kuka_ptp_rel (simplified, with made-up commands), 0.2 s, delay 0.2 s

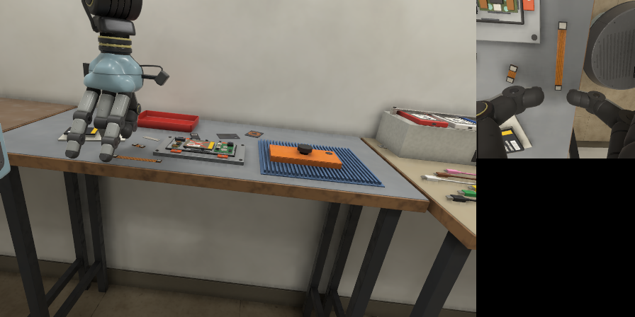R joints 69 40 57 133 122 -40 47, 488 -165 41, -2 0 -100, -97 25 2, 29, tips 0 -27 158, 30 123 159, 0 25 160, -30 121 159. Torso joints 475. Camera -128 -285 254, 90 -21 -37, -19 -98 10

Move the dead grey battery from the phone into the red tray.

PTP_REL {A1 2.80, A2 1.97, A3 0.00, A4 -3.80, A5 -0.55, A6 -2.11, A7 -4.56}
GRIP(50.3)
SET_thumb({thumb_x 0.0, thumb_y 0.6, thumb_z -1.5})
SET_index({index_x 0.0, index_y 0.8, index_z -1.2})
